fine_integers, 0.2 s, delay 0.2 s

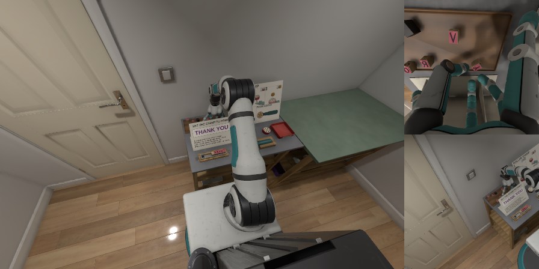R 675 -83 66, -12 -2 -99, -81 -57 11, 27, tips 0 -21 147, 109 -35 133, 13 18 146, -12 17 146, -113 -37 129. Base. Camera 16 169 818, 59 -14 -80, -23 -97 0
67463,-8277,6555,27204,-14143,-1489,2684,0,-2143,14698,10855,-3490,13319,1262,1756,14628,-1204,1745,14626,-11284,-3702,12894,0,0,0

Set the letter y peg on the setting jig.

67299,-8382,5681,27151,-14273,-1444,2712,0,-2188,14622,11304,-3648,12869,1328,1805,14593,-1223,1784,14640,-11290,-3708,12885,2,0,0
